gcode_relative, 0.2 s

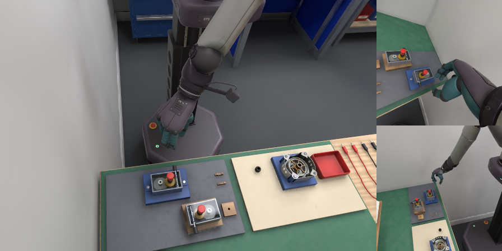R 476 -190 206, 3 -1 -100, 64 -77 2, 29, tips 15 25 124, 24 69 125, 7 69 125, -10 40 66, -22 40 59. Camera 806 -297 803, -51 21 -83, 25 97 9

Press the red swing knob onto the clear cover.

M2
